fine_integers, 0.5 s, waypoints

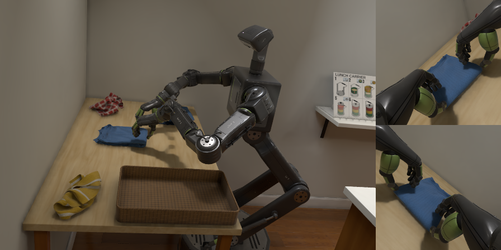R 515 -59 57, 11 16 -98, 94 30 15, 35, tips 15 22 124, 21 72 126, 4 71 125, -13 72 122, -27 74 109. L 515 81 61, 12 -15 -98, -95 28 -16, 34, tips 15 -23 124, 21 -72 125, 4 -71 125, -12 -72 121, -28 -74 109. Base. Camera 463 1522 722, -10 -92 -38, -99 5 13
51451,-5897,5679,-18358,-25220,-3018,3457,1512,2184,12405,2086,7173,12552,403,7108,12494,-1272,7236,12173,-2734,7355,10913,51467,8085,6057,-18609,25063,-3033,3384,1490,-2267,12407,2098,-7159,12508,395,-7142,12522,-1228,-7219,12147,-2799,-7425,10898,0,0,0

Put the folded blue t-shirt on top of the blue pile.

51199,-5248,2249,-17943,-25593,-3032,3432,1527,2173,12404,2083,7180,12550,405,7116,12490,-1269,7243,12169,-2739,7287,10923,51544,7511,2337,-18161,25444,-3011,3374,1498,-2252,12406,2095,-7166,12506,383,-7110,12506,-1225,-7225,12143,-2794,-7444,10898,-25,1,-1
